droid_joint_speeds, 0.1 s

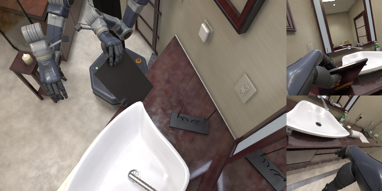R joints 29 56 -16 106 32 -115 9, 513 -254 1021, 7 9 -99, 99 7 8, 96, tips 15 -12 123, 21 106 124, 4 106 125, -13 107 122, -28 104 102. L joints -78 33 18 108 -84 -84 63, 450 -29 1035, 75 -2 -66, -56 -55 -62, 1, tips 16 -36 124, 24 -51 126, 4 -53 125, -12 -53 121, -27 -51 110. Torso joints 497. Camera 1040 -12 1873, -43 9 -90, 20 98 0

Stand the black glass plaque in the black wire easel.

[0.00, 0.01, 0.00, 0.00, 0.00, -0.01, 0.00, 0.00, 0.000, 0.000, 0.000, 0.000, 0.000, 0.000, 0.000, 0.000, 0.000, 0.000, 0.000, 0.000, 0.000, 0.000, 0.000, 0.20, 0.79, 0.37, 0.08, 0.43, -0.17, -0.67, 1.00, 0.000, 0.000, 0.000, 0.000, 0.000, 0.000, 0.000, 0.000, 0.000, 0.000, 0.000, 0.000, 0.000, 0.000, 0.000, -0.003]
